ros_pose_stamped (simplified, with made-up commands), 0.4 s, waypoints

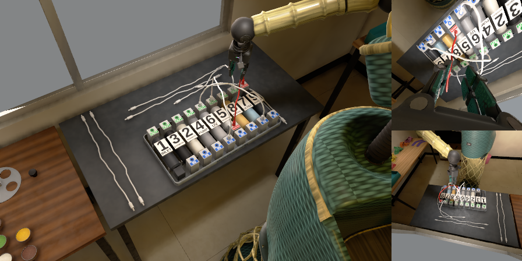R 689 70 351, 14 -8 -99, 54 84 1, 34. Base. Camera -213 464 1295, 56 -14 -82, -22 -98 2
pose: {position: {x: 0.6888, y: 0.0698, z: 0.3508}, orientation: {x: 0.283, y: 0.956, z: -0.017, w: 0.078}}
gripper: {position: 0.0339}
base: {forward: 0.0000, left: 0.0000, turn_left: 0.000}

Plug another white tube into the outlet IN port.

pose: {position: {x: 0.6725, y: -0.0272, z: 0.3012}, orientation: {x: 0.131, y: 0.989, z: 0.014, w: -0.074}}
gripper: {position: 0.0338}
base: {forward: -0.0001, left: 0.0000, turn_left: 0.000}
